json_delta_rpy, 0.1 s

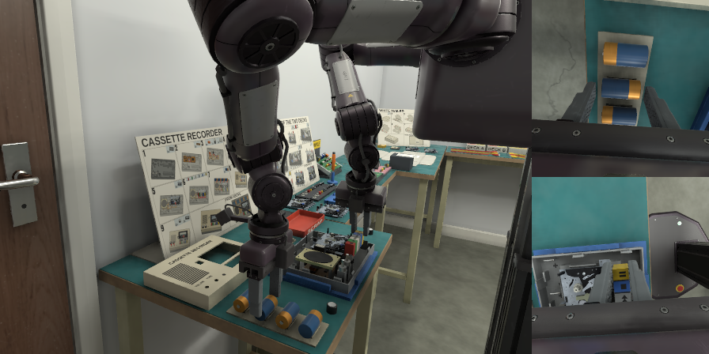R 244 -88 852, -1 -28 -96, -100 1 1, 19. L 326 253 815, 0 -1 -100, -1 -100 1, 60. Base. Camera 63 758 1183, 46 -86 -24, -88 -48 3

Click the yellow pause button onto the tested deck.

{"right": {"grip": 0.28}, "left": {"position": {"x": 0.0, "y": 0.0, "z": -0.4}, "rotation": {"roll": 0.2, "pitch": -0.1, "yaw": 0.0}, "grip": 0.22}}
